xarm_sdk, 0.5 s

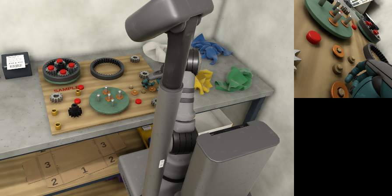R 458 -74 17, 1 1 -100, 52 85 2, 28, tips 14 11 91, 13 67 91, 5 37 63. Base. Camera -464 419 814, 69 -35 -63, -38 -92 10
arm.set_servo_cartesian([458.2, -74.0, 16.6, 179.0, 0.1, 148.7])
arm.set_gripper_position(295)
arm.move_thumb(13.6, 11.5, 91.0)
arm.move_index(13.1, 67.3, 91.2)
arm.move_middle(5.1, 36.8, 62.6)
base.move(0.0, 0.0, 0.0)

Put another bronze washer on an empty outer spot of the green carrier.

arm.set_servo_cartesian([458.3, -73.8, 16.8, 179.0, 0.1, 148.8])
arm.set_gripper_position(190)
arm.move_thumb(13.6, 17.5, 90.0)
arm.move_index(14.5, 58.4, 91.3)
arm.move_middle(5.1, 36.7, 63.0)
base.move(-0.1, 0.0, 0.0)
